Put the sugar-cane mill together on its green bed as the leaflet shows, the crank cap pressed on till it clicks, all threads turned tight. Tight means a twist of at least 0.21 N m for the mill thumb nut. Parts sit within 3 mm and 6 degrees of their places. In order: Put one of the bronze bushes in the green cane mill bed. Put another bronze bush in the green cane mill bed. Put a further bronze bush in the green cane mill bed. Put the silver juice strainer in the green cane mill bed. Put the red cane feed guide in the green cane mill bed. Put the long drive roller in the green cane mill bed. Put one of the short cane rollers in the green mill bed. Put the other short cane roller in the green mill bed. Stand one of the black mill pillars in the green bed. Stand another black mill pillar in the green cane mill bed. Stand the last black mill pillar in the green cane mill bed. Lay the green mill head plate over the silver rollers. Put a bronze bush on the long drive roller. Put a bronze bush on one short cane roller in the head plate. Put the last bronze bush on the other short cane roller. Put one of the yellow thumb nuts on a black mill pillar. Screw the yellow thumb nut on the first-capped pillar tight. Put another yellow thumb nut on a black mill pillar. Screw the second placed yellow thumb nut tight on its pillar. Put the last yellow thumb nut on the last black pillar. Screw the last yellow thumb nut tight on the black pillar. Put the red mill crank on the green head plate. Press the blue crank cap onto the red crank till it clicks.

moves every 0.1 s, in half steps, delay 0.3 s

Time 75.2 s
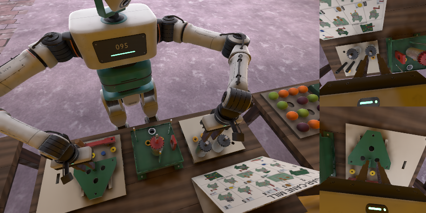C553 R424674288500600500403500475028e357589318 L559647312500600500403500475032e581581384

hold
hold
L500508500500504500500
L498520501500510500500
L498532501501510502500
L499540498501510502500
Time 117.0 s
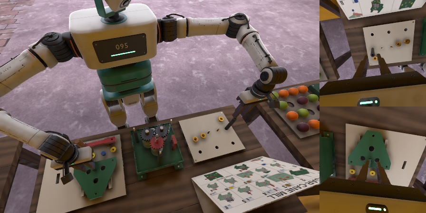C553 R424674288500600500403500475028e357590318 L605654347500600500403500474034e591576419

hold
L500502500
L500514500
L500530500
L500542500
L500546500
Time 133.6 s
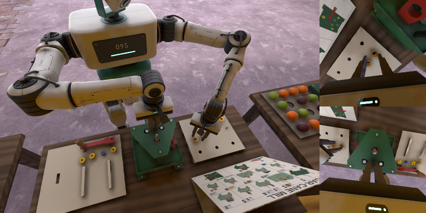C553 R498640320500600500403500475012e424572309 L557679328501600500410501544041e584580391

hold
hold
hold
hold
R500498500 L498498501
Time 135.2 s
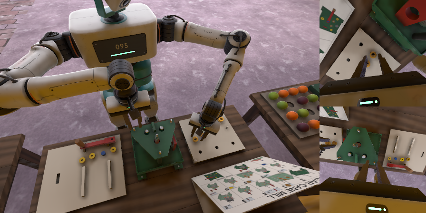C553 R474630317501600499403501475034e396568306 L555679328501600500410501544041e584580390

R395530488
R401540488
R410554489
R428572492
R449588493e456534525
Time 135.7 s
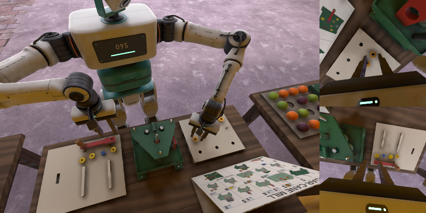C553 R443639313501600500403501475042e367575312 L555679328501600500410500544041e584580390

R473600496e482530510
R491606499
R497606499
R500600500
R500580500
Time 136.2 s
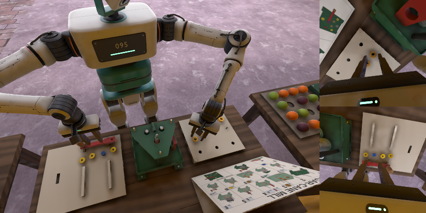C553 R431661311500600500403500475042e357585318 L555679328501600500410501544041e584581390

R500552500
R500526500
hold
hold
hold
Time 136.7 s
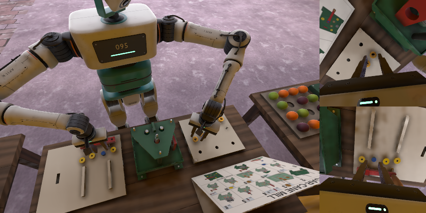C553 R431682312500600500403500475042e359593317 L555679328501600500410501544041e584580390

L497516499
L496530499499500503500
L497534499
L500530500
L498520501
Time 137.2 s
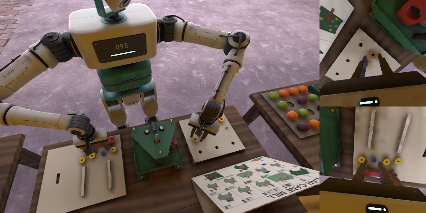C553 R431683311500600500403500475042e359593317 L555683328500600500410500544041e583582389

hold
hold
L502498499500500500460
L502498499500500500460
L500500500500500500460
L500500500500500500460
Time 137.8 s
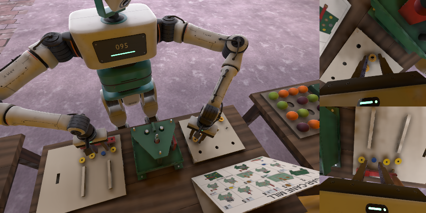C553 R431683311500600500403500475042e359593317 L555687328500600500410500544041e583584389

hold
hold
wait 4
L500480500
L500456500500498500500
L500428500500496500500
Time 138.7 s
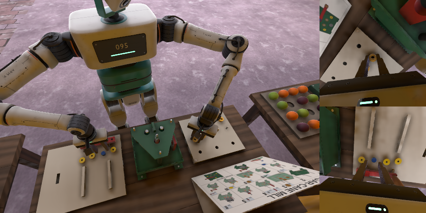C553 R431683311500600500403500475042e359593317 L555686328500600500410500544028e583584389

L498408501502496499500e504458513
L488396495502496499500e501452510
L476398491500494500500e496458501
L459408484e486460483
L442416477502496499500e476460466
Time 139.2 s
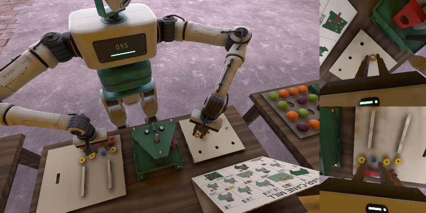C553 R431682311500600500403500475042e359593317 L553663327500600499408500540028e585575392

L430424472502494499500e469462455
L424430468501494502500e464464453
L422432468501494502500
L423432470500494500500
L422432468
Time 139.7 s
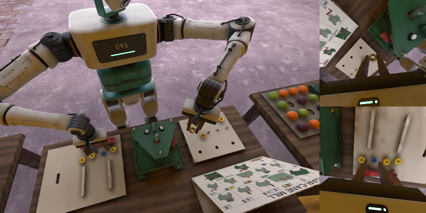C553 R431683311500600500403500475042e359593317 L538644321500600500407500536028e578565384

L422432468500496500500
L424430468500494500500e443462460
L425432470498494501500e438460463
L425432470498496501500e436466464
L428440471500496500500e435474467
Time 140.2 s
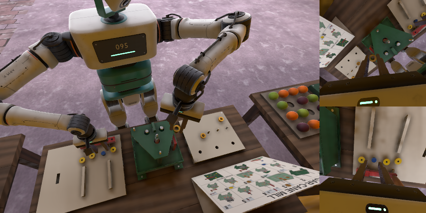C553 R431682311500600500403500475042e359593317 L517625313500600501405500531028e564555371

L449472479501496502500e455486477
L473506488
L490514495498498501500
L496508499
R500500500
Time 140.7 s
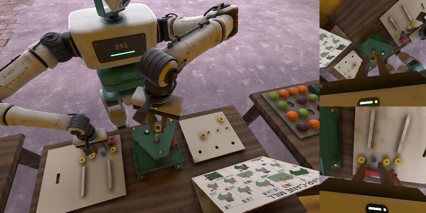C553 R431683311500600500403500475042e359593317 L501614306500600501404500528028e550550363

hold
hold
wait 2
L503514501
L504530505
L504538507
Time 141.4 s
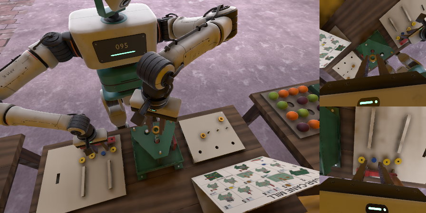C553 R431683311500600500403500475042e359593317 L501615306500600500404500527028e550550363

L506538506
L503532503501500504500
L503526501502500506500
L502522499502500506500
L502522499502500506500
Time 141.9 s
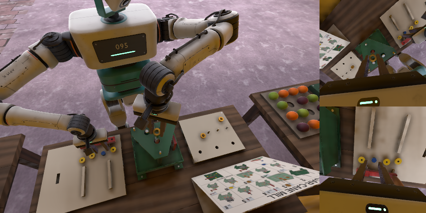C553 R431683311500600500403500475042e359593317 L502624308500600500404500527028e553555363

L502522499502500506500
L500520500500500506500
L500516500
L500510500500500500500
L498506501
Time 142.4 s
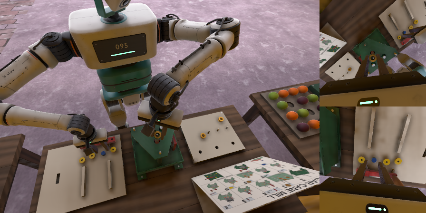C553 R431683311500600500403500475042e359593317 L502630308494600502404494527028e556559363

hold
L498502501499500496500e491488499
L500506500498500492500
L499514498
L499524498500500500500
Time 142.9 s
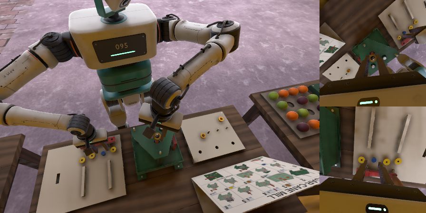C553 R431683311500600500403500475042e359593317 L502632308494600502404493527028e555559363

L499530498501500504500
L499528498501500504500
L499520498
L500510500
L500506500499500503500
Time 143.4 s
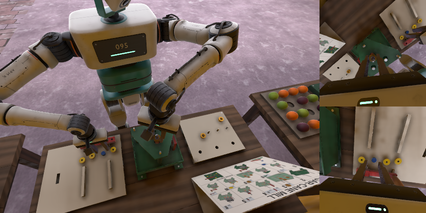C553 R431683311500600500403500475042e359593317 L501638307495600501404495527028e555562361

L504504499
L506502498
L505502496499500498500
L501502497498500492500
L498502501496500489500
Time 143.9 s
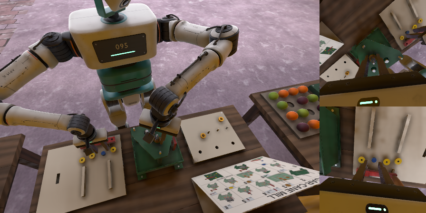C553 R431683311500600500403500475042e359593317 L502640307494600501404493527028e556563362

L498502501497500490500
hold
hold
L500506500
L500512500500500500512
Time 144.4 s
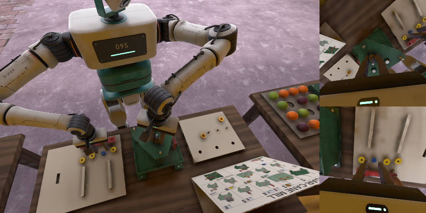C553 R431683311500600500403500475042e359593317 L502641307500600500404500527028e554562361

hold
L499502498
hold
L498502501
hold
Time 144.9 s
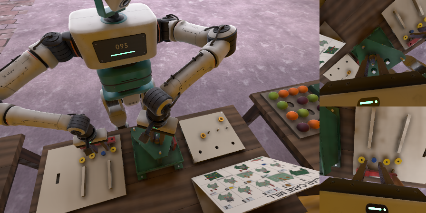C553 R431683311500600500403500475042e359593317 L502642307500600500404500527031e554562360

L500496500
L500478500
L500456500
L500426500e492462509
L505406503e495452516
L529418512
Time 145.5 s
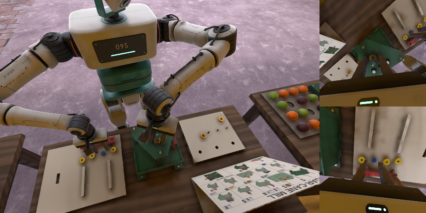C553 R431683311500600500403500475042e359593317 L502637307500600499404500527040e554560361

L557450521502500499503
L577500530
L584542534
L587560535e565524551
L587562535
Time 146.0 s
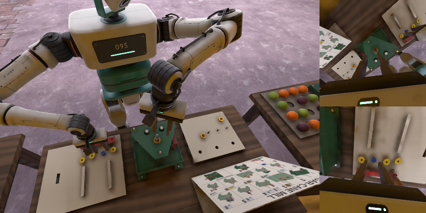C553 R431683311501600500403500475042e359593317 L510621310500600500404500527040e561554369

L587560535
L587562535500498500500
L587562535
L585560536e539530555
L584560534e531524551
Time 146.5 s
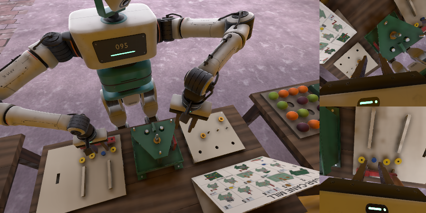C553 R431683311501600500403500475042e359593317 L536639321500600500404500527043e577563384

L584562534
L579572531
L569582526
L550592519
L532594513
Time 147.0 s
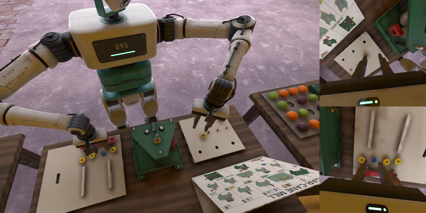C553 R431682311501600500403500475042e359593317 L557654329499600500404499527043e586572398

L517578507e499526492
L507556502e495512485
L500528500e496506489
Le500504500
L499498498
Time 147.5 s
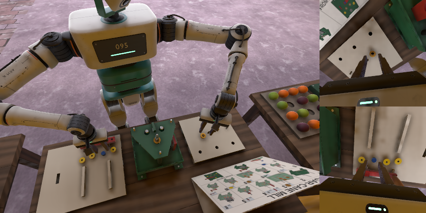C553 R431682311500600500403500475042e359593317 L567677334500600500404499527043e587580399

hold
L500502500
L500514500502500499500
L500528500
L500532500
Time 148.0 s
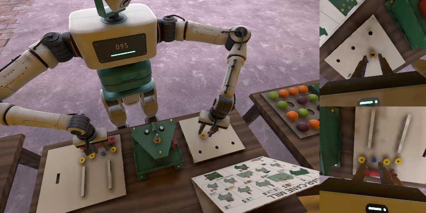C553 R431683311500600500403500475042e359593317 L567679333500600500404500527043e587580399

L500530500
L498518501
hold
hold
L500500500500500500460
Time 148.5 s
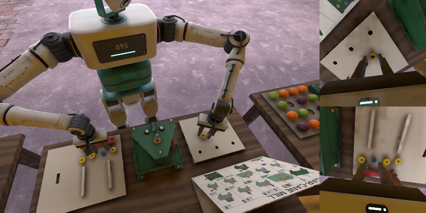C553 R431683311500600500403500475042e359593317 L567686333500600501404500527043e586584396

L502500499500500500460
L500500500500500500460
hold
hold
L500500500500500500472
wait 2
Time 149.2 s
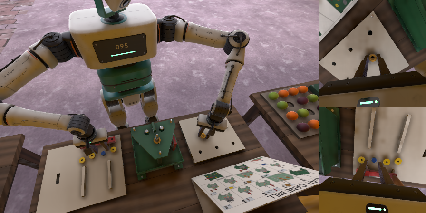C553 R431683311500600500403500475042e359593317 L567687333500600501404500527027e586584396

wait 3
L500482500
L500458500500502500500
L500428500500506500500
L500408500500510500500
L493398498500512500500e503460516
L484400497502512499500e498458507
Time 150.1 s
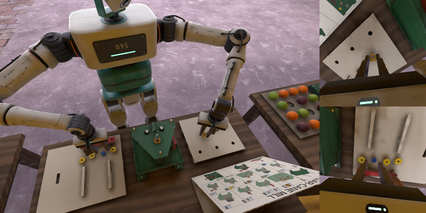C553 R431683311500600500403500475042e359593317 L567675333500600500404500530027e587580399

L464408493502514499500e494462496
L444418489503514501500e487464479
L427430482500514500500
L416444481500512500500
L409452479501512502500
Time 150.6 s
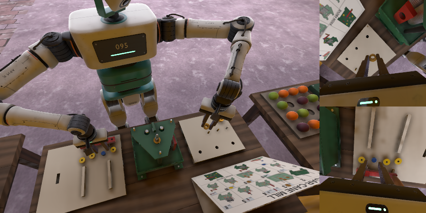C553 R431682311500600500403500475042e359593317 L559652332500600500408500540027e587570400

L407454480501512502500
L407456480500512500500e461468443
L407456480500512500500e457466445
L407454480501512502500e453470446
L407454480501512502500e449472447
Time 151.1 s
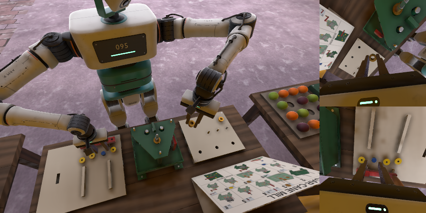C553 R431682311500600500403500475042e359593317 L535638326501600500414501551027e579562386

L409454479500512500500e444472449
L407454478498512501500e440474452
L407456480501512502500e437476455
L410460481501512502500e433478456
L414486480498514501500e438492459
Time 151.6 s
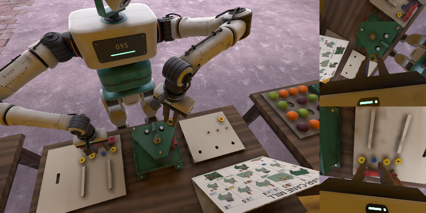C553 R431683311500600500403500475042e359593317 L510625320501600500420500560027e564554372

L425516482498516501500e445506461
L455532489500514500500
L484534497
L498524501499502503500
L502512499499502503500
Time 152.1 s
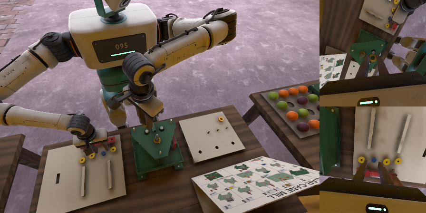C553 R431683311500600500403500475042e359593317 L489625316501600501429500570027e548553361

hold
hold
L500500500
hold
L501502502
L503516503
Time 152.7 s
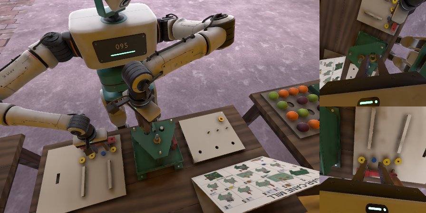C553 R431683311500600500403500475042e359593317 L489628316500600500430500571027e549555361

L506532506
L509536508
L506532506499500498500
L503526503499500496500
L500520500496500495500
L499514498494500494500
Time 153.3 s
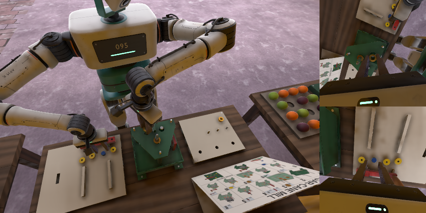C553 R431683311500600500403500475042e359593317 L490635317500600500430500571027e551558360

L499512498491500492500e489488499
L499508498e492488501
L500506500
L498506501
L497504503
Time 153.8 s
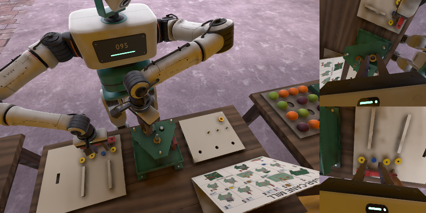C553 R431683311500600500403500475042e359593317 L490639317506600495430507571027e549557360

L497504503
L495506504
L498504501506500506500
L502502499510500511500
L504502499507500508500
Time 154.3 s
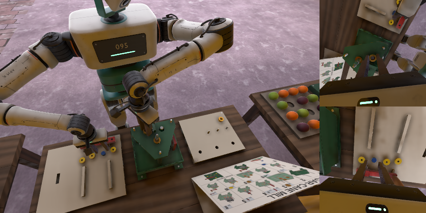C553 R431683311500600500403500475042e359593317 L490640317506600495430508571027e549557359

hold
hold
L500506500
L500512500500500500513
hold
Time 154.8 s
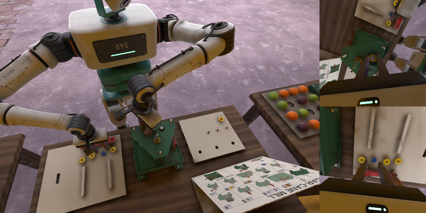C553 R431683311500600500403500475042e359593317 L490641317501600500430501571027e551560360

hold
hold
hold
hold
L500498500
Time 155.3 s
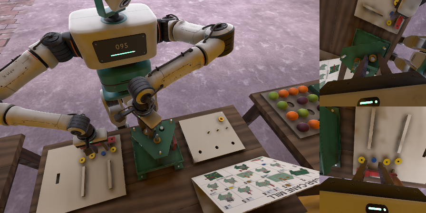C553 R431683311500600500403500475042e359593317 L490642317501600500430501571040e551560359

L500482500
L499460498
L499432498
L505412503e499460517
L526418510e517460528
L553442521502500499503e540474538
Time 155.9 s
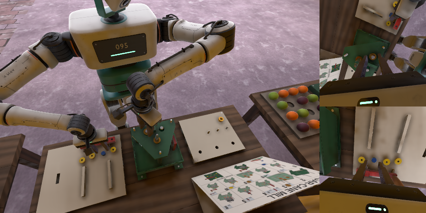C553 R431683311500600500403500475042e359593317 L490634317501600500430501571040e551557360

L575484530e561498545
L587522535e571516551
L591538536e572524554
L589540536e567526558
L589540536e561528560
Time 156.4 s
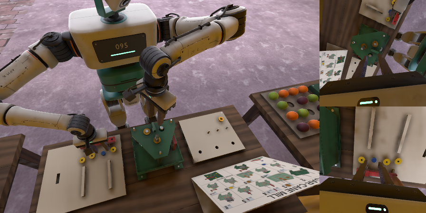C553 R431683311500600500403500475042e359593317 L505623323501600500430500571043e563553371

L589540536e559530565
L589540536e554530569
L589540536e546528569
L589538534
L589538536
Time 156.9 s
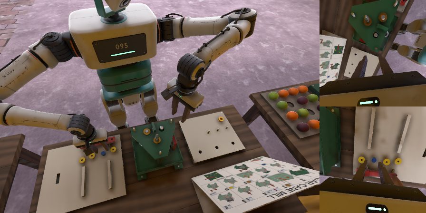C553 R431682311501600500403500475042e359593317 L530634333500600500430500571043e580561389

L589538536
L591540536
L591538536
L589540536
L589540536e508518565
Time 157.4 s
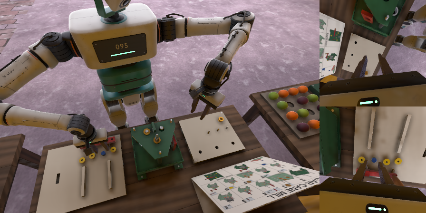C553 R431683311501600500403500475042e359593317 L555645343500600500430500571043e589570409

L589538536
L589536534
L589540536
L589544534
L584550532
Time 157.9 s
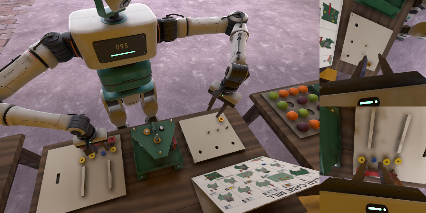C553 R431683311501600500403500475042e359593317 L579656353500600500430500571043e591577426

L566566527
L546576519
L526568508
L509550503
L503524501
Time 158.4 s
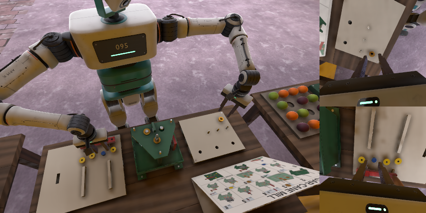C553 R431683311500600500403500475042e359593317 L599674361500600501430499571043e591582432

L500506500
L499500498498500501500
hold
hold
L497514497
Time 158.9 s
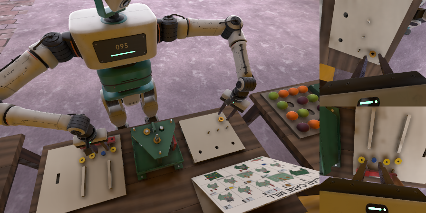C553 R431683311500600500403500475042e359593317 L600679362500600500430500571043e591583431

L494530496e503500482
L495536497e502500480
L497532499e501502485
L498520501
L500506500
